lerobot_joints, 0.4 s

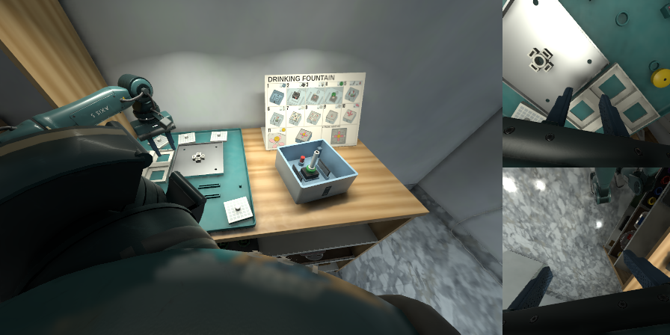R joints -4 118 34 124 -50 96 -134, 295 -294 320, 0 0 -100, 0 100 0, 110. L joints 108 119 -102 106 -97 96 -108, 214 593 105, 1 -1 -100, -100 9 -1, 42. Torso joints 354. Base. Head 43 46. Camera 88 56 483, 51 48 -71, 69 -73 0
{"right_j1.pos": -3.7, "right_j2.pos": 118.3, "right_j3.pos": 34.3, "right_j4.pos": 123.9, "right_j5.pos": -50.0, "right_j6.pos": 95.9, "right_j7.pos": -134.2, "right_grip.pos": 100, "left_j1.pos": 108.4, "left_j2.pos": 118.8, "left_j3.pos": -102.3, "left_j4.pos": 105.8, "left_j5.pos": -97.0, "left_j6.pos": 95.9, "left_j7.pos": -107.7, "left_grip.pos": 38, "t1.pos": 353.8, "forward.pos": 0.0, "left.pos": 0.0, "turn_left.pos": 0.0, "pan.pos": 43.4, "tilt.pos": 45.6}

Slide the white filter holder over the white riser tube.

{"right_j1.pos": -3.6, "right_j2.pos": 118.4, "right_j3.pos": 34.4, "right_j4.pos": 123.7, "right_j5.pos": -49.9, "right_j6.pos": 96.0, "right_j7.pos": -134.2, "right_grip.pos": 100, "left_j1.pos": 106.9, "left_j2.pos": 123.2, "left_j3.pos": -101.2, "left_j4.pos": 92.7, "left_j5.pos": -98.8, "left_j6.pos": 93.5, "left_j7.pos": -128.9, "left_grip.pos": 38, "t1.pos": 353.0, "forward.pos": -0.2, "left.pos": -0.1, "turn_left.pos": 0.0, "pan.pos": 43.4, "tilt.pos": 45.6}
